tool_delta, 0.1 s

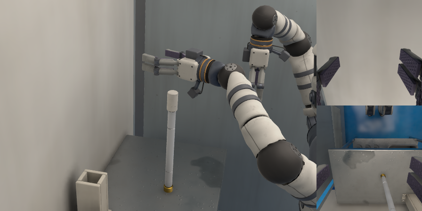R 308 495 1150, 0 100 0, -23 0 -97, 120. L 9 372 1093, -80 0 59, -59 0 -80, 96. Camera 846, 1 43 90, 100 -3 0

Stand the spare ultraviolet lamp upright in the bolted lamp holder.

R500500500 L531479493503500500499
